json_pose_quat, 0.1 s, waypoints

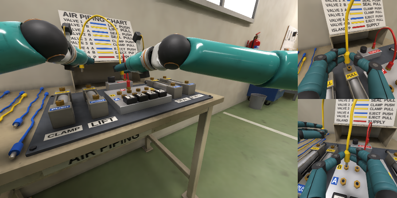R 639 -142 147, 93 29 -22, 31 -95 7, 8, tips 0 -14 144, 12 10 146, -12 12 147. L 724 -5 170, 97 -16 -20, -19 -98 -11, 7, tips 0 12 144, 12 -11 146, -12 -13 146. Base. Head -25 20. Camera 186 -40 192, 85 -40 -34, -42 -91 0
{"right": {"position": [0.639, -0.142, 0.147], "rotation": [0.071, -0.767, -0.147, -0.620], "gripper": 0.008, "thumb": [0.000, -0.014, 0.144], "index": [0.012, 0.010, 0.146], "middle": [-0.012, 0.012, 0.147]}, "left": {"position": [0.724, -0.005, 0.170], "rotation": [0.017, 0.767, -0.109, 0.632], "gripper": 0.007, "thumb": [0.000, 0.012, 0.144], "index": [0.012, -0.011, 0.146], "middle": [-0.012, -0.013, 0.146]}, "base": [0.000, 0.000, 0.000], "head": [-0.435, 0.348]}

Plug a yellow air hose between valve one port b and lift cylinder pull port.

{"right": {"position": [0.660, -0.136, 0.115], "rotation": [0.073, -0.742, -0.134, -0.652], "gripper": 0.000, "thumb": [0.000, 0.007, 0.134], "index": [0.012, -0.006, 0.139], "middle": [-0.012, -0.006, 0.139]}, "left": {"position": [0.748, -0.012, 0.136], "rotation": [0.021, 0.739, -0.100, 0.666], "gripper": 0.000, "thumb": [0.000, -0.015, 0.129], "index": [0.012, 0.011, 0.135], "middle": [-0.012, 0.009, 0.136]}, "head": [-0.433, 0.333]}
